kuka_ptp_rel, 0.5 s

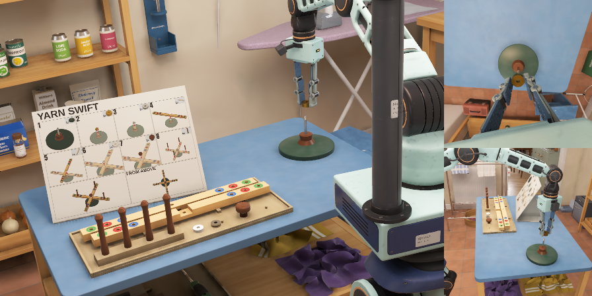R joints 4 59 8 49 -7 72 62, 701 -9 983, 0 0 -100, 87 50 0, 31. Torso joints 411. Camera -1073 648 1677, 89 -19 -40, -25 -96 -9

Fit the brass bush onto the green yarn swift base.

PTP_REL {A1 -0.63, A2 0.54, A3 -0.15, A4 1.51, A5 0.00, A6 -2.05, A7 0.74}
GRIP(0.0)
